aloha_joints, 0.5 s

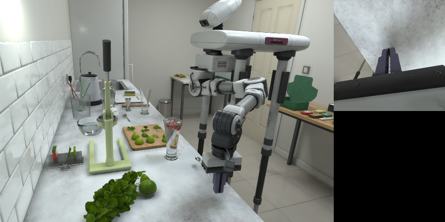R joints -107 101 101 76 77 82 -49, 444 578 938, -1 1 -100, 99 -12 -1, 6. Torso joints 666. Base. Camera 803 1094 1376, -31 -90 -30, -95 31 4
[-1.872, 1.755, 1.771, 1.319, 1.350, 1.430, -0.863, 0.05, 0.666, 0.000, 0.000, 0.000]

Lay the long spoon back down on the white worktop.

[-1.869, 1.730, 1.791, 1.319, 1.370, 1.404, -0.866, 0.00, 0.666, 0.000, 0.000, 0.000]
